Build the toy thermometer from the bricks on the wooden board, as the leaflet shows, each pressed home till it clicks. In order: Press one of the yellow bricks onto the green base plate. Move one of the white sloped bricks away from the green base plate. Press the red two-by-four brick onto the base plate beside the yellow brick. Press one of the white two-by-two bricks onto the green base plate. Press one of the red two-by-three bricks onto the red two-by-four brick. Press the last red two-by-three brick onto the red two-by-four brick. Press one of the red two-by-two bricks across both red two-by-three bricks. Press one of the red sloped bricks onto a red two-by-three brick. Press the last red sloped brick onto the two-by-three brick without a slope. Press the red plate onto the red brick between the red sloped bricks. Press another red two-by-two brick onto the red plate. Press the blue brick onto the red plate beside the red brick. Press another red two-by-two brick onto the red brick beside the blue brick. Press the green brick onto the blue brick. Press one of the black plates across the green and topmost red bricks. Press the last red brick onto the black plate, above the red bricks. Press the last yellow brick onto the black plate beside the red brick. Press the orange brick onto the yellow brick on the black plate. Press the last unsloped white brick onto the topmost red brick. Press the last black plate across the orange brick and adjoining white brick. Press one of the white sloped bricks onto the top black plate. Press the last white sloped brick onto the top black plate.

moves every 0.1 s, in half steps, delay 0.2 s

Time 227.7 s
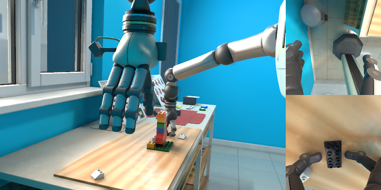C507 R537591578500600500471500596043t500468629i523603629m500529630r477602629e592485542 L498523367500600500535500594126t500576645i523426647m500426647r477426647e519438298

Rm500496500
Rt500503500m500496500
R501498498m500496501
Rt500503500m500496501
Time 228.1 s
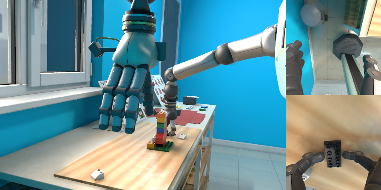C507 R537591578500600500471500596033t500474629i523603629m500525630r477602629e593484543 L498523367500600500535500594126t500576645i523426647m500426647r477426647e519438298

Rt500503500m500496501
Rt500503500m500500499
Rt500502498i500499501m500494497
Ri500497503r500497502
R503494499i500496503r500496503
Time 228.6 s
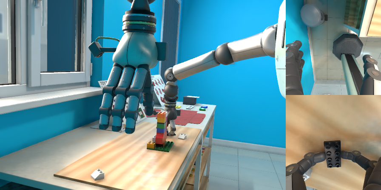C507 R537591578500600500471500596027t500477629i523603629m500521631r477602629e593484543 L498523367500600500535500594126t500576645i523426647m500426647r477426647e519438298

R503488497r500496503
R501480498t500503499m500495499
R503474499t500504499i500497502m500494499r500498502
R503472499t500505499i500497503m500493498
